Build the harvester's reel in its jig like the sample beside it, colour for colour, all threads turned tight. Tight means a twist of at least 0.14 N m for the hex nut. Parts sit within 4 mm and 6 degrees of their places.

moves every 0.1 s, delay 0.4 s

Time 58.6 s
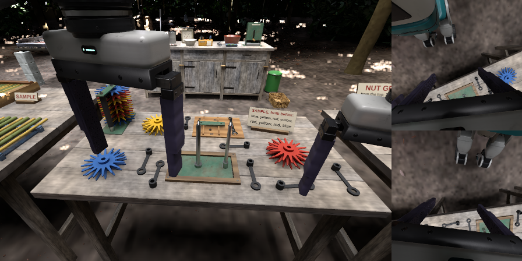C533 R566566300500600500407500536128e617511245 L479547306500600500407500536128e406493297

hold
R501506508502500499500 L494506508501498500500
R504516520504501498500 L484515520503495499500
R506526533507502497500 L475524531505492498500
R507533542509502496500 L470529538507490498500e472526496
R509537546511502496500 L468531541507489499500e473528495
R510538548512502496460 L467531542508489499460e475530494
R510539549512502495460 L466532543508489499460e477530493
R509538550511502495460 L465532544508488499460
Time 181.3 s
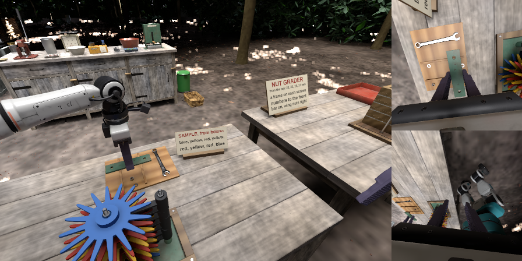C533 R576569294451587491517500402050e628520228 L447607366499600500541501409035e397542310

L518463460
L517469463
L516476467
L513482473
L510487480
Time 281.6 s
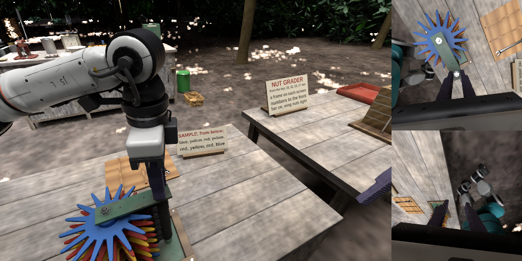C533 R576569294451587492517500402050e628520228 L484579316500600500490500599021e412533318

L500501500500441500500
L500500500500441500500e498493498
L500500500500442500500
L500500500500442500500
L500500500500441500500e498493498
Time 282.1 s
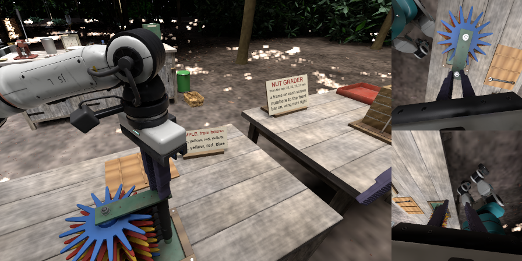C533 R576569294451587492517500402050e628520228 L484579316500600500421500562021e411531318

L500500500500441500500
L500500500500442500500
L500500500500442500500
L500500500500441500500e497492497
L500500500500441500500
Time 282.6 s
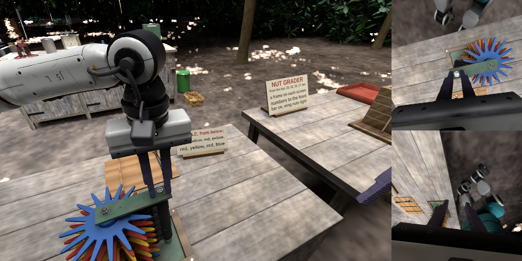C533 R576569294451587491517500402050e628520228 L484579316500600500410500457021e411527317

L500499500501442500500
L500500500501442500500
L500500500500441500500e498492497
L500500500500441500500
L500499500500442500500
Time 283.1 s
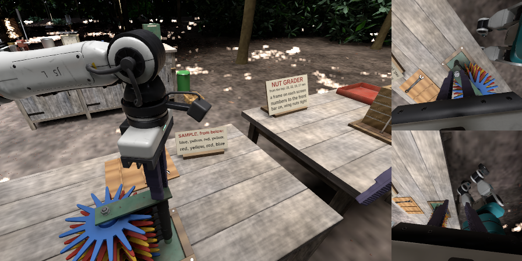C533 R576569294451587491517500402050e628520228 L484579316500600500488500401021e410524316

L501500499500442500500e499492497
L500500500500441500500
L500500500501442500500
L500500500500446500500
L500500500500454500479e500492497
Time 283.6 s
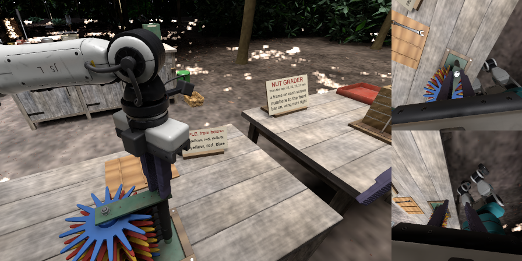C533 R576569294451587492517500402050e628520228 L484579316500600500583500445021e409520315

L500500500500473500500
L500500500500491500500
hold
L500500500500504500500
L500500500500525500500
